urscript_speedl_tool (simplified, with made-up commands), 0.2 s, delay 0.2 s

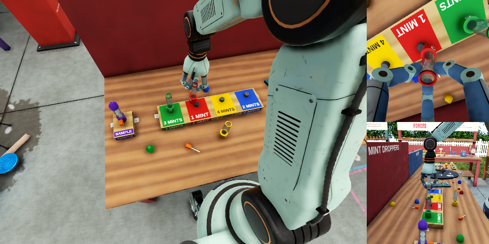R 46 520 445, 0 100 0, -71 0 70, 20, tips 0 -18 146, 15 8 145, -16 9 146. Base. Head -14 62. Camera 685, 0 88 47, 100 0 0

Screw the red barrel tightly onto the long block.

speedl(in_tool([-0.004, -0.009, 0.046, 0.02, -0.02, 0.00]), a=5)
rq_move(246)
set_thumb([0.000, 0.000, 0.000])
set_index([0.000, 0.000, 0.000])
set_middle([0.000, 0.000, 0.000])
set_base([0.000, 0.000, 0.00])
set_head([0.00, 0.00])
